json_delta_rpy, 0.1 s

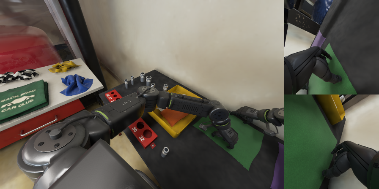R 713 -233 17, 32 -10 -94, 32 95 1, 38, tips 12 5 104, 12 75 105, 5 36 62, -8 34 56, -18 32 50. L 500 -163 17, 24 -9 -97, 31 95 -1, 39, tips 13 -4 105, 12 -74 106, 6 -37 62, -8 -34 56, -18 -33 50. Base. Head 36 44. Camera 121 47 516, 58 43 -69, 59 -81 0

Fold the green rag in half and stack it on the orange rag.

{"right": {"position": {"x": -0.2, "y": 0.1, "z": 0.4}}}
